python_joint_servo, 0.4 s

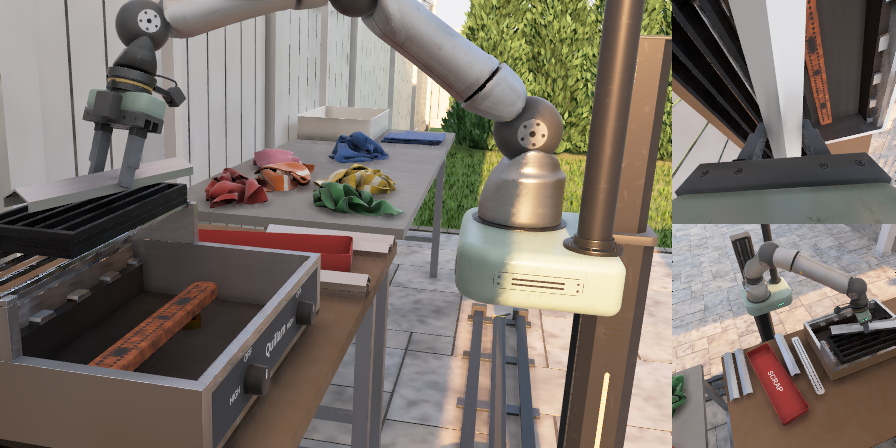R joints -6 49 40 68 -19 56 -34, 629 362 240, 10 33 -94, -96 29 0, 50. Torso joints 574. Camera 111 1259 441, 20 -95 -26, -98 -21 3
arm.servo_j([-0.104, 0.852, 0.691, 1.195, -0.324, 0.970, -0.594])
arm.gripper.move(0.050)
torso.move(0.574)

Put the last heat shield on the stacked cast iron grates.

arm.servo_j([-0.064, 0.927, 0.733, 1.142, -0.366, 0.990, -0.689])
arm.gripper.move(0.040)
